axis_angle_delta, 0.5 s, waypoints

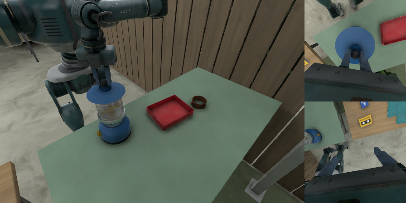R 322 -446 454, 0 0 -100, 0 -100 0, 110. L 407 -16 283, 0 0 -100, 61 79 0, 25. Base. Camera 858 -179 570, -58 50 -65, 65 76 0

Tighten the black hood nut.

right position: 0.0 0.0 0.0
left position: 0.1 0.0 -0.1; rotation: 0.01 0.00 1.00 5.9; gripper: 4.2
